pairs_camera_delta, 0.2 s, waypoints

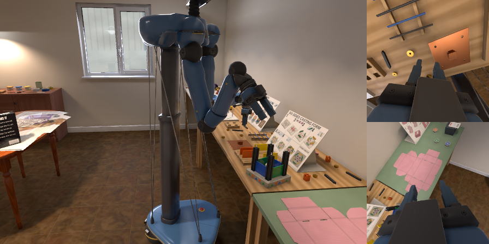R 331 -29 944, 47 84 -27, -74 21 -63, 60. L 472 9 1841, -1 95 31, -44 27 -86, 32. Base. Camera 1523, 1 -95 -31

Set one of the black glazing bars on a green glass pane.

R: position x=+0 y=+0 z=+0 | L: position x=+1 y=-9 z=+61 rotation rx=+0.5 ry=-3.6 rz=-1.1 | base forward=+0 left=+0 turn_left=+0.0
